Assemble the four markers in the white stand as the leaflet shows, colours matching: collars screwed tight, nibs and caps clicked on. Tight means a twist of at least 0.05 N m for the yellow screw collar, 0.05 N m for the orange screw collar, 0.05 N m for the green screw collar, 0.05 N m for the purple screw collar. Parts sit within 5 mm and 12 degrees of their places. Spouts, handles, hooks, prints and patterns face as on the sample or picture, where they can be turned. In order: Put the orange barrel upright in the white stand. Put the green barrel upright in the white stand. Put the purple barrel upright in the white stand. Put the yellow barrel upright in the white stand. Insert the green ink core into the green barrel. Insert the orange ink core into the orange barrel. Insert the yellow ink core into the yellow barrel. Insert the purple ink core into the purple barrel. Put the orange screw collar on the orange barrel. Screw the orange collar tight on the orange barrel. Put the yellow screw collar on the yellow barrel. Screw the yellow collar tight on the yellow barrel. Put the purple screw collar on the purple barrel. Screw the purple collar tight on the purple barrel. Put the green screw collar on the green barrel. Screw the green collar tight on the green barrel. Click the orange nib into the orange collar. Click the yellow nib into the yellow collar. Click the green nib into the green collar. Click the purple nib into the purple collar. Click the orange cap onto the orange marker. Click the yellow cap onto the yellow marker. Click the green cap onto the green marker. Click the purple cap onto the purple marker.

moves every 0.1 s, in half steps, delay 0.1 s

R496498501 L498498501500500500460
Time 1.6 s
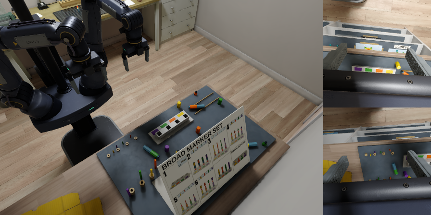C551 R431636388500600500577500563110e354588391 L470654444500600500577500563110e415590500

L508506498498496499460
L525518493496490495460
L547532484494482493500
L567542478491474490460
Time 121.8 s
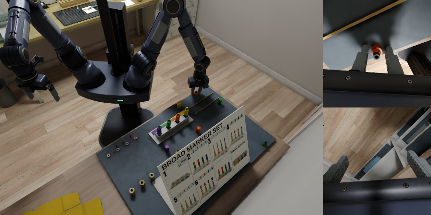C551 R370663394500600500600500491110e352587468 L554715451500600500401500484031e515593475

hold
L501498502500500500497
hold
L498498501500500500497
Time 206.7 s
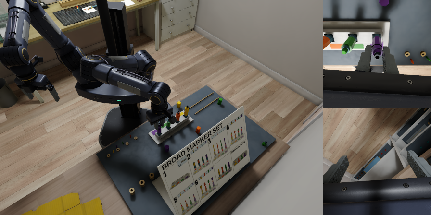C551 R369663394500600500600500491110e352587468 L499689375500600500416500445020e429629409

hold
hold
L501500502500528500500
L501500502500558500500
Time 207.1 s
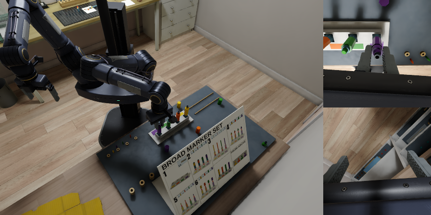C551 R369663394500600500600500491110e352587468 L499689375499600500416499446019e429629409

L501500502500584500500e508470512
L502500501500600500500
L501500502500608500500
L501500502500610500500e519458522
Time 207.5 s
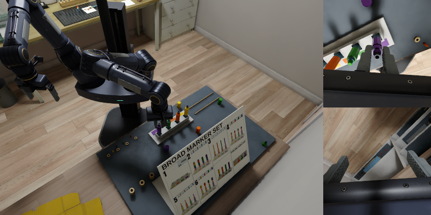C551 R369663394500600500600500491110e352587468 L499690375500600500400500506019e432621413

L501500502500612500500
L502500501498604501500e523462522
L502500501498582501500
L500500500500556500500
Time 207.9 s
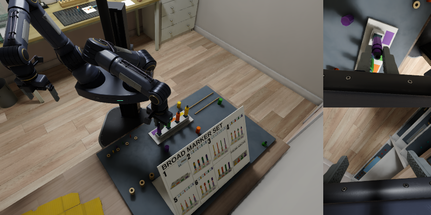C551 R369663394500600500600500491110e352587468 L499690375500600500433500574019e436613417

L500500500500538500500
L501500502500536500500
L501500502500536500500
L501500502500540500500
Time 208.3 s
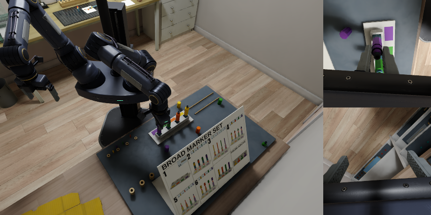C551 R369663394500600500600500491110e352587468 L499690375500600501459499591019e439609419

L501500502498564501500e520476513
L501500502498588501500
L501500502500580500500
L502500499500552500500
